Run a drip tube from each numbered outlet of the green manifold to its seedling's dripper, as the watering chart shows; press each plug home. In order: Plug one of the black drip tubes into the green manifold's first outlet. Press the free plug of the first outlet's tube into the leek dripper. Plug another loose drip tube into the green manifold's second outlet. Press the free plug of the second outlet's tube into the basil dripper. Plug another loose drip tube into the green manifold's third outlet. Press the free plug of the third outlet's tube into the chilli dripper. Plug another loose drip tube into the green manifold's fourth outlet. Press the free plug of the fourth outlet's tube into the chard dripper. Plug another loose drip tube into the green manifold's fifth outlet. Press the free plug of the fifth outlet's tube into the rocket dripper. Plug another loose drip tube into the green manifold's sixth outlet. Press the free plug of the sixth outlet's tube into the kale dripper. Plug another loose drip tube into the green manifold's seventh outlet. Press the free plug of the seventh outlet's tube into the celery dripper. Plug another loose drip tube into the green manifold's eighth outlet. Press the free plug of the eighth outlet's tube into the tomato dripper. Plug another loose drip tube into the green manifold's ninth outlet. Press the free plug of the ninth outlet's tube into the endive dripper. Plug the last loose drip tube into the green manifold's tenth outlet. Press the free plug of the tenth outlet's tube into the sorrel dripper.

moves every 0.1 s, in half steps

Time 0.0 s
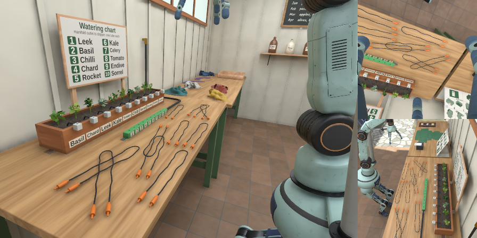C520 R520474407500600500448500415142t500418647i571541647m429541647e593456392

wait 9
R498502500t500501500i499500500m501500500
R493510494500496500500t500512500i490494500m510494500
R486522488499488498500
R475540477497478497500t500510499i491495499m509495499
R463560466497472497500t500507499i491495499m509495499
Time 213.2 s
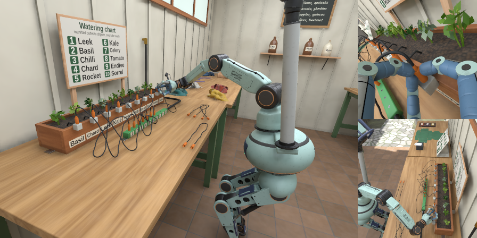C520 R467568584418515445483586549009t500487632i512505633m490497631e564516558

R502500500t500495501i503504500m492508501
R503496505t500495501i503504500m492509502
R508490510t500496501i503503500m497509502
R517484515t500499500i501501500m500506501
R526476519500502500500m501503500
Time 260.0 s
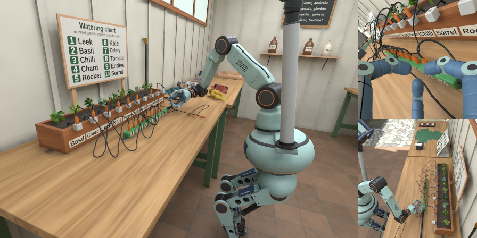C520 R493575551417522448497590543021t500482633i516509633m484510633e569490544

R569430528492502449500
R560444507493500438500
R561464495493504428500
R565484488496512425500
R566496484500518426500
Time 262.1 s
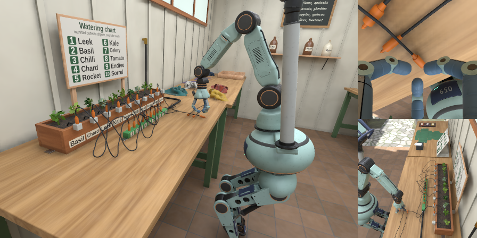C520 R543591542509599488600491502021t500482633i516509633m484509633e584464514

R496536499500472500500
R497544497500466500500
R499540496501468502500
R500524498501482502500
R502510500500494500500
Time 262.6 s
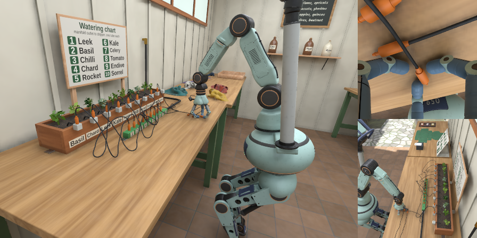C520 R543600541511599491596492526028t500479632i519511632m480511633e579468516

hold
R500504500
R500504500500500500500t500498502
hold
Rt500504502i497497501m505497500
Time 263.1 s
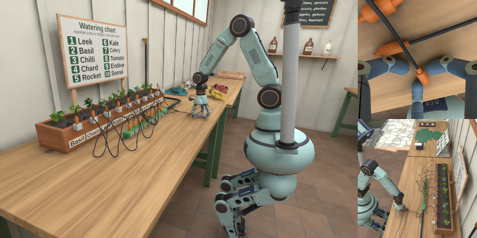C520 R543600541511599491596492527028t500479632i519512632m480511633e579468516

Rt500504501
Ri496497501
Rt500503501i496498501m505497500
Ri500500501m505497500
Rt500503500i501501500m500500499
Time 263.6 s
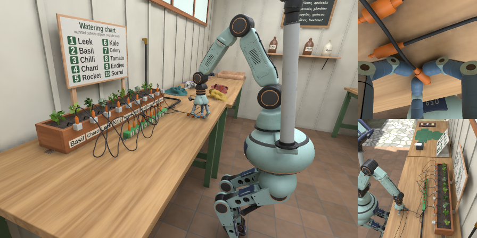C520 R543600541510599492596492527017t500484632i515508632m486507634e579468516

Rt500503500m499501499
Rt500503500
Rt500503501
Rt500503501
Rt500503501
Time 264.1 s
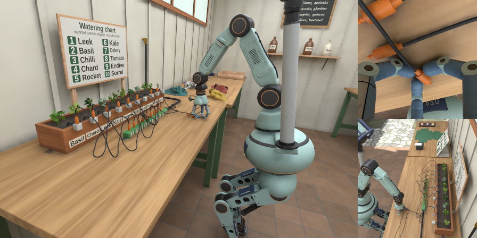C520 R542601541511599492596492527015t500489632i515509632m485508633e578468516

Rt500499500i498499499m503499498
Rt500502498i493496496m508496495
Rt500505496i489494493m512494492
Rt500507496i489494493m511494493
Ri489494494
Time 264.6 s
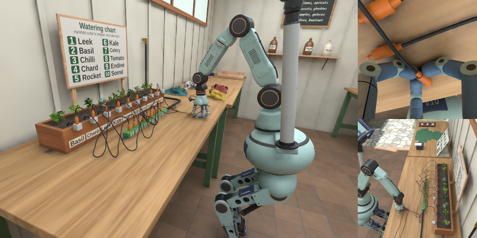C520 R543601541511599491596492527007t500492630i514508630m491503628e578468516

Rt500504498i490494495m506499498
Rt500503499i492495496m505500499
Rt500504498i491494495m506499498
R500498500t500506496i489493493m508498495
R500488502500500502500i488493493m509498495
